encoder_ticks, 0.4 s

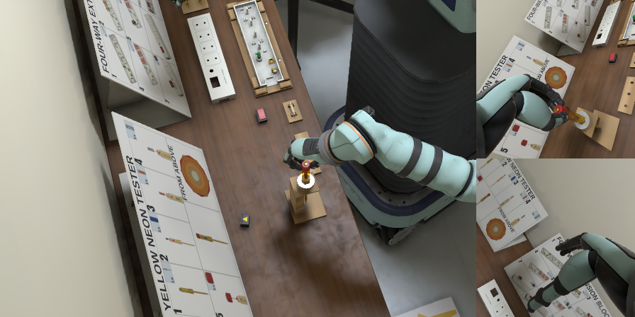R joints 122 74 -87 109 -119 89 -143, 518 -180 1167, 0 0 -100, 100 0 0, 81, tips 13 -10 103, 18 89 104, 3 90 105. L joints 58 58 -32 106 103 -89 29, 524 175 997, -1 1 -100, -67 75 1, 10, tips 14 -29 104, 19 -51 104, 5 -52 105. Torso joints 233. Base. Camera 922 690 2380, -19 -39 -90, -82 56 -7
3439,2889,1056,3288,698,3059,426,81,13,-10,103,18,89,104,3,90,105,2708,2705,1689,3257,3217,1034,2378,10,14,-29,104,19,-51,104,5,-52,105,233,0,0,2048

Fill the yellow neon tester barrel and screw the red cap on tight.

3441,2890,1057,3288,698,3060,425,81,13,-10,103,18,89,104,3,90,105,2796,2610,1678,2988,3625,770,1820,0,13,-47,97,18,-43,102,5,-41,101,232,0,0,2048
